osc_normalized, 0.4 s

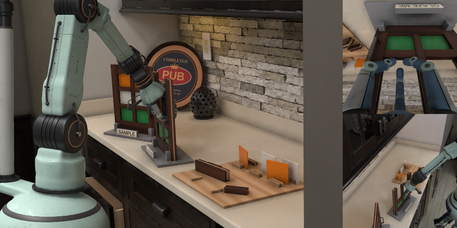R 464 3 151, 41 -29 -87, 85 47 25, 19, tips 0 -18 147, 15 8 146, -15 9 146. Base. Camera -1045 -1320 615, 74 64 -22, 65 -76 -5

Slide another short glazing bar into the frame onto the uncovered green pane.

[0.004, -0.003, 0.015, 0.000, 0.000, 0.000, 0.64, 0.000, 0.000, 0.000, 0.000, 0.000, 0.000, 0.000, 0.000, 0.000, 0.000, 0.000, 0.000]
